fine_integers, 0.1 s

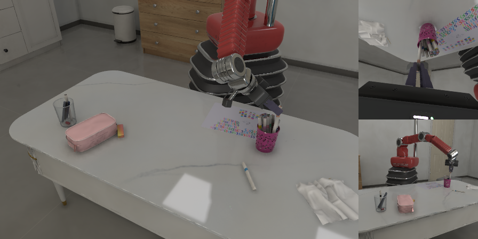R 174 666 195, -73 -3 -68, 1 -100 4, 11. Camera 730 1416 765, -22 -79 -57, -96 27 -1
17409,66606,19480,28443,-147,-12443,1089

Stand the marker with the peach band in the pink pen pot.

17439,66471,16268,28444,-141,-12451,0
